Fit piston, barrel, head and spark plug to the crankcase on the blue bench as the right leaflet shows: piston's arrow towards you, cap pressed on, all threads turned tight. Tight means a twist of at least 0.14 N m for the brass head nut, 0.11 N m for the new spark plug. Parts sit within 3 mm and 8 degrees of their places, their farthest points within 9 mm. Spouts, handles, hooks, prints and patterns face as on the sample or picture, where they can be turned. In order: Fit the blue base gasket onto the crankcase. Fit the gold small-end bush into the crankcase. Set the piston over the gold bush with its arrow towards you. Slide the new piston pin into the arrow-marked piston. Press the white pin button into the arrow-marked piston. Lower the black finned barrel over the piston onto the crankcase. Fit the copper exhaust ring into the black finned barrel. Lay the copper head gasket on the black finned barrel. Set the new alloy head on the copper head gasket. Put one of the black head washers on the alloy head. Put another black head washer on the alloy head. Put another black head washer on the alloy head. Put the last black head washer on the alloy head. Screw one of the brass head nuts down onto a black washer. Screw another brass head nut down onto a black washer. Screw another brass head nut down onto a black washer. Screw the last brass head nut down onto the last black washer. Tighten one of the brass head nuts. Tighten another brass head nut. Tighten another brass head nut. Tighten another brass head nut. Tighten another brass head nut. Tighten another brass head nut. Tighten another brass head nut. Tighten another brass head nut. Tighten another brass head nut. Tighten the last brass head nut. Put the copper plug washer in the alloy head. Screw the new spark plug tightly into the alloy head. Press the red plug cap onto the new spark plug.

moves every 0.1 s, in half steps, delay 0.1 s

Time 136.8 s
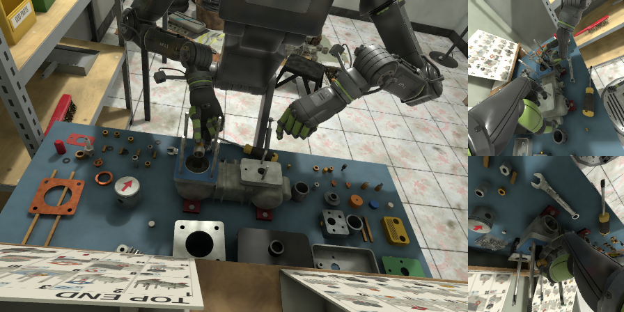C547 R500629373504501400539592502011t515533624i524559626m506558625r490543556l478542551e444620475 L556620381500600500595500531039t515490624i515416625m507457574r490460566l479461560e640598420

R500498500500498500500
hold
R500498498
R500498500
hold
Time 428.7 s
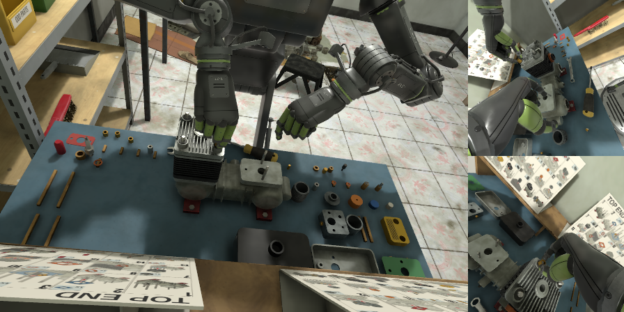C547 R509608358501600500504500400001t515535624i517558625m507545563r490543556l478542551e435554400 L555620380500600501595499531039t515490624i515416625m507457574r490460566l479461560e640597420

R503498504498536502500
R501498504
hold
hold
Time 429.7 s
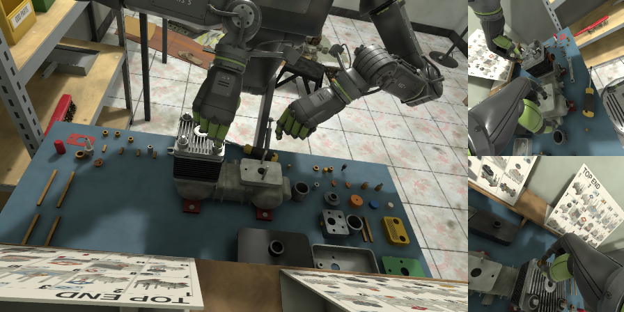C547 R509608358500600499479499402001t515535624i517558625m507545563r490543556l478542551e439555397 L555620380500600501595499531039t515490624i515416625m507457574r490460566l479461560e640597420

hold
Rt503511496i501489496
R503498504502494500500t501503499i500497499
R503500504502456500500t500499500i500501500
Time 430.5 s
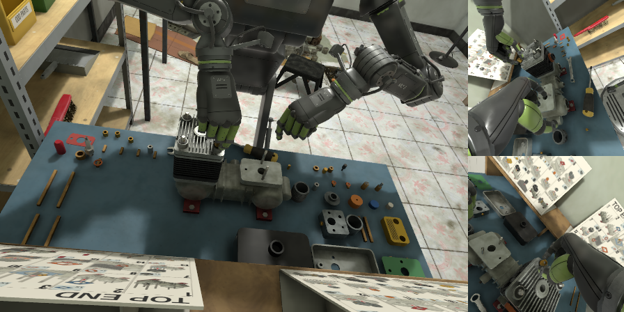C547 R509608358499600501539501408008t515531624i516563626m507545563r490543556l478542551e429554405 L556620380500600501595499531039t515490624i515416625m507457574r490460566l479461560e640598420

R500494500500424498500e489450514
R500496498500430498500t500500501i499501500m500498503r500498504l500498504
R500498498500432498500m500499503r500499503l500499503
R500498500500432498500t500499500m499499507r500498507l501498506e508510490
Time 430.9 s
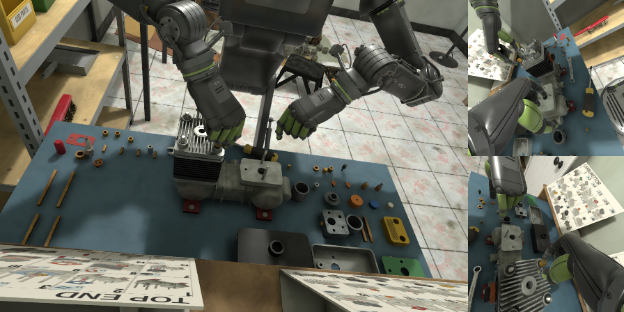C547 R509608358499600501584501445009t515530624i515564626m507544565r490542558l478540553e425545409 L556620380500600501595499531039t515490624i515416625m507457574r490460566l479461560e640598420

R500496502500430500500m499500505l501499504
R503496504498422500500m500500503r500500504l501499504
R503498504500410500500m500500502r500500502
R503500504500402500500m500500502r500500502l500500502e559526450
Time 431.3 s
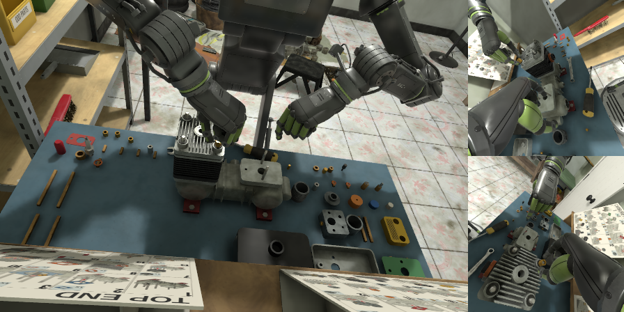C547 R509607358500600500600500508010t515529624i515565626m506543570r490541564l479539559e431551403 L555620380500600501595499531039t515490624i515416625m507457574r490460566l479461560e640598420

R502498502500396500500m500500502
R502498502500394500500m500500502e585508445
R501500504500392500500m500500502
R501496504498392500500m500500502
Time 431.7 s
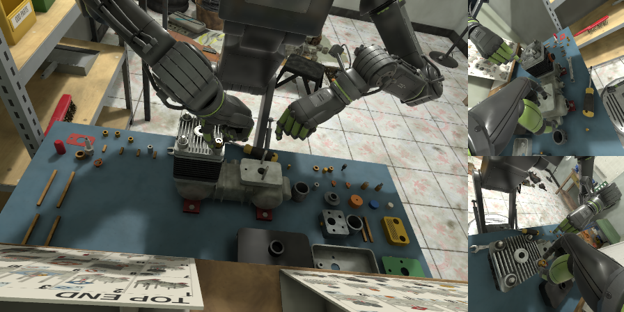C547 R510607358501600501564499577010t515529624i515565626m506543573r490540566l478539560e448554392 L556620380500600501595499531039t515490624i515416625m507457574r490460566l479461560e640597420

R501498504498392502500e593492463
R498498502498418502500
R498496500498460502500
hold
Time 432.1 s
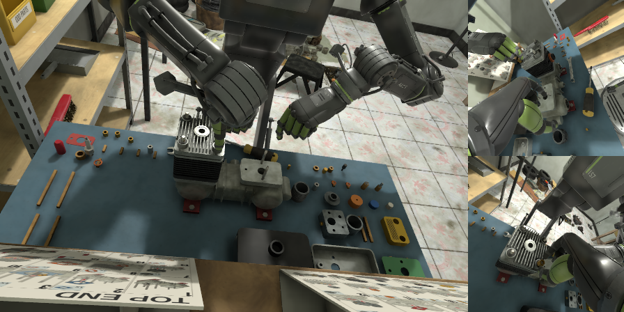C547 R510607358501600501512499599010t515529624i515565626m506543574r490540566l478539560e461553387 L556620380500600501595500531039t515490624i515416625m507457574r490460566l479461560e640597420

hold
hold
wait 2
R498498502
hold
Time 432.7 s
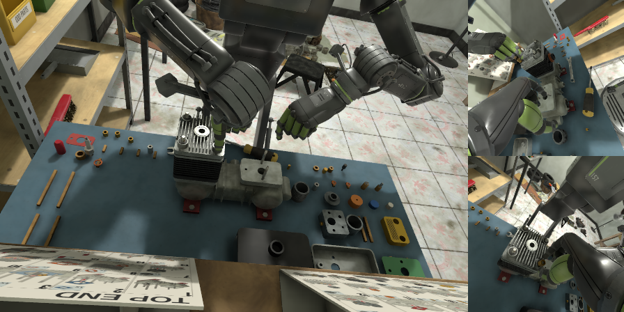C547 R510607358500600500512500599010t515529624i515565626m506543574r490540566l478539560e462553387 L556620380500600501595500531039t515490624i515416625m507457574r490460566l479461560e640597420

hold
Rt501504501i501494500
hold
Rt500505500i500493500
Rt500506500i501493500
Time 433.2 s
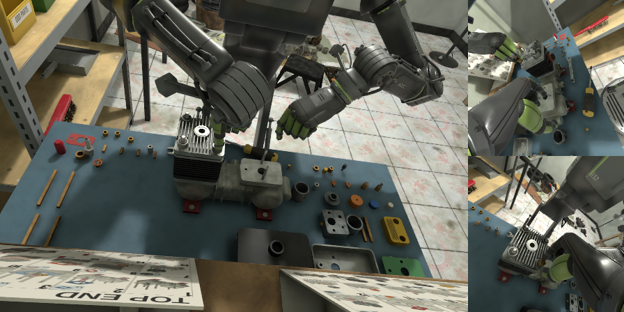C547 R510607358500600500512500599003t515533625i516560626m506543574r490540566l478539560e462553387 L556620380500600501595500531039t515490624i515416625m507457574r490460566l479461560e640597420

Rt500506499i500499499
Rt500505498i501493497
Rt501511496i502486495m500500498r500500498l501501498
R498500502500508500500t502516494i504480493m500500497r500500497
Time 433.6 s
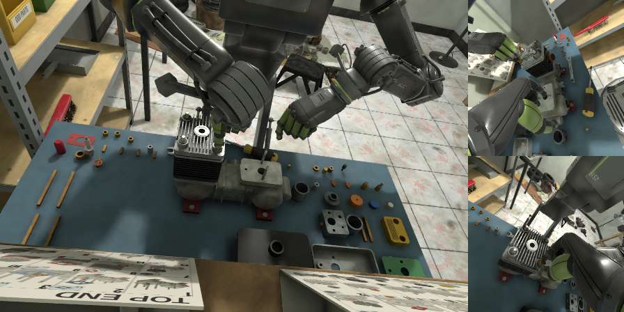C547 R510607358500600500512500599001t515535624i516558626m506543573r490541565l478539559e462553387 L556620380500600501595500531039t515490624i515416625m507457574r490460566l479461560e640597420

R498498502500544500500t502517494m500500497l501501497
R498498500500584500500m500500497r500500497e437502523
R496498501500604500500i500482492m500500497r500500497l501500498
R496498503500608498500t504517494m500500497l500500498
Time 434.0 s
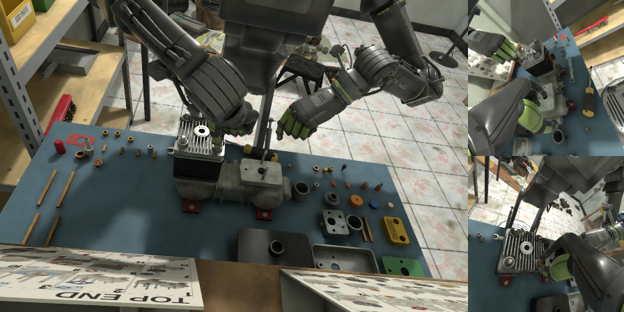C547 R510607358500600500560500580000t513536624i519557626m506543569r490541561l479540556e450554391 L556620380500600501595500531039t515490624i515416625m507457574r490460566l479461560e640598420

R496498501500608498500t506517494m500500497r500500497l500500498e408494553
R498498500500608498500
R498498500500606500500i503482493m500500497r500501497l500501498
R498498502498602500500e444466548
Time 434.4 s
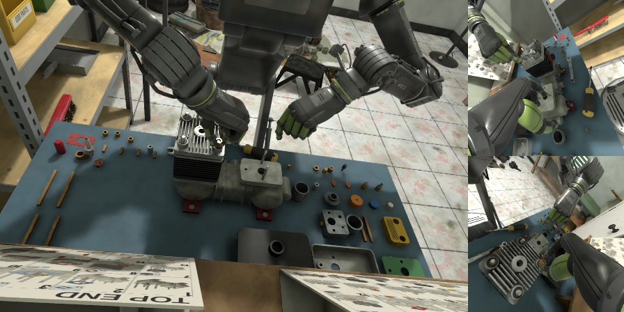C547 R510607358500600501599500513000t515535624i516558626m507544566r490541559l478540554e432552402 L556620380500600501595500531039t515490624i515416625m507457574r490460566l479461560e640598420

R498498502498590498500e461450538
R498498502500574498500t503517494m500501498r500501498l500501498
R499498504500566500500
R499498504500564500500
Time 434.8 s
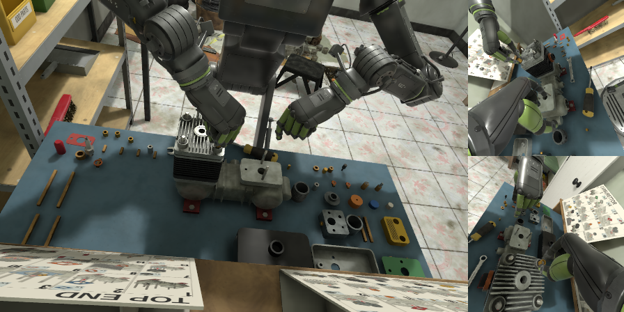C547 R509608358499600501589501455001t515536624i516558626m507545563r490542556l478542551e426542408 L556620380500600501595499531039t515490624i515416625m507457574r490460566l479461560e640598420

R499498504500564500500e495498505
R501500506500564500500e498528498
R501500506498568500500e502548491
R501500504498582500500e514566479
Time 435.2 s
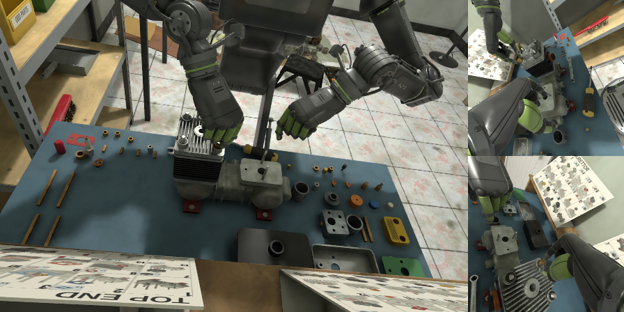C547 R509608358500600500557500418001t515536624i516558626m507545563r490542556l478542551e426546408 L555620380500600501595499531039t515490624i515416625m507457574r490460566l479461560e640598420

R501500504500596500500
R501498504500604502500
R501498504500596502500
R501498504498560502500
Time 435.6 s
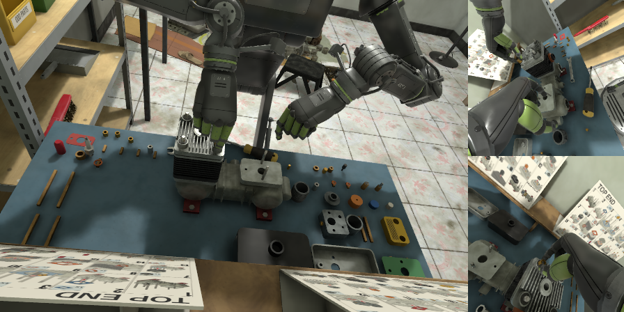C547 R509608358501600500487500401001t515536624i516558626m507545563r490542556l478542551e436553399 L556620380500600501595499531039t515490624i515416625m507457574r490460566l479461560e640598420

hold
hold
hold
Rt502512496i502487495r500501500
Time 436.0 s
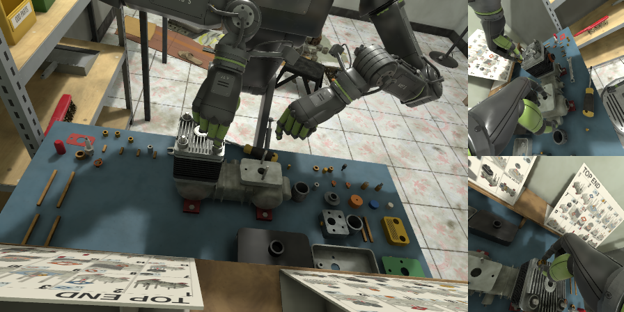C547 R509608358500600499478499402001t516536624i516558626m507545563r490542556l478542551e439554397 L555620380500600501595499531039t515490624i515416625m507457574r490460566l479461560e640598420

R500498502500494500500t500503499i500496499r500501500
R500498502502458500500t500499500i500501500r500499500
R500498502502418500500t500497500i500503500r500499500
R498498502500400500500t500495500i499506500m500500501
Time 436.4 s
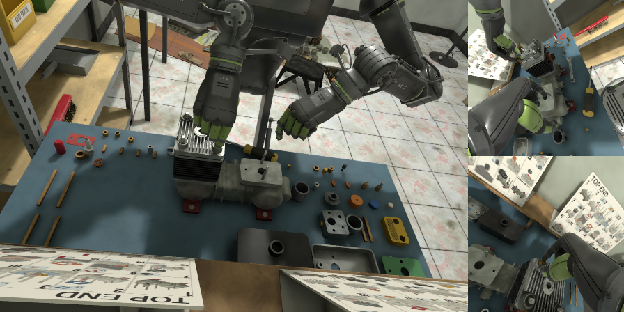C547 R509608358499600501510501400004t516533624i515561626m507545563r490542556l478542551e432553402 L556620380500600501595500531039t515490624i515416625m507457574r490460566l479461560e640598420

R498498502500402498500t499494500i499506499m500499505r500499502l500500503e450480545
R500498502500414498500t500497500m500499504r500499506l501498505e471456528 Le498496500
R500496500498426498500i500501500m500498505r500499505l501497504e489448514
R500498500500432498500i500499500m500500506l501498504
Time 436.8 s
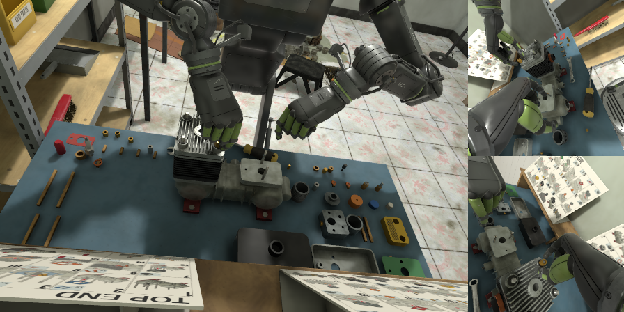C547 R509608358499600500569501428011t515529624i515566625m507543568r490540561l478540555e425546409 L555620380500600501595499531039t515490624i515416625m507457574r490460566l479461560e640597420

R500496498500434498500r500501504l500499504
R500498500498434500500m499501504l500500503e507506493
R500496502498432500500r500500502
R503496504500426500500r500500502
